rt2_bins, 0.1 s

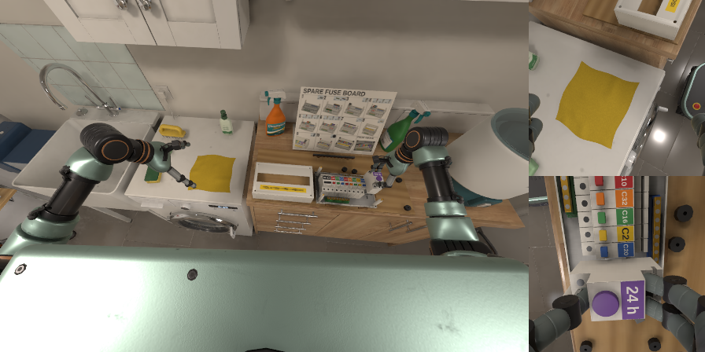R 469 -442 142, 2 0 -100, 100 -6 2, 38, tips 0 -28 145, 12 28 146, -12 28 146. L 438 270 257, 35 -32 -88, -92 -32 -25, 126, tips 0 75 145, 12 -74 147, -12 -74 147. Base. Camera 119 1 760, 49 1 -87, 3 -100 0

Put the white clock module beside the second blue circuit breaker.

0 128 129 117 128 128 128 207 128 128 128 128 128 128 128 128 128 128 128 128 128 128 128 0 128 128 128 128 128 128 128 128 128 128 128 128
